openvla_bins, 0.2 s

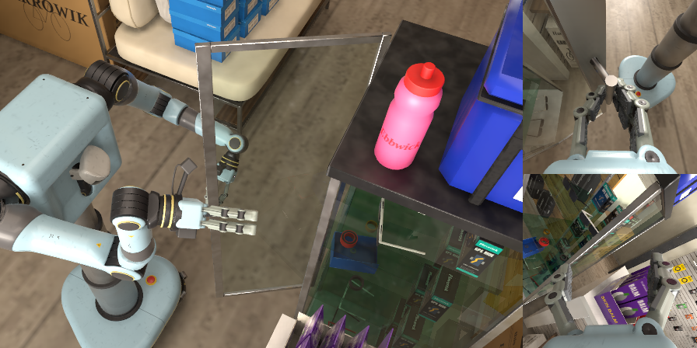R -26 87 1003, 95 10 28, 28 7 -96, 104. L -170 106 1749, -38 92 11, -89 -40 24, 12. Camera 1629, 4 -59 -81

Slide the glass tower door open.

128 128 128 128 128 128 255 129 97 149 128 133 134 0
